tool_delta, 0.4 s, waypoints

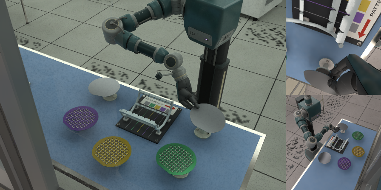R 226 884 986, 61 19 -77, -12 98 14, 0, tips 15 40 124, 23 51 125, 6 51 125, -10 40 62, -21 39 57. Base. Camera 981, 0 64 77, 100 0 0

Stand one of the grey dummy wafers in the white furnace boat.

R511434463469497489500t502516494i498492497m499493497r500500496l501501497 B500500500
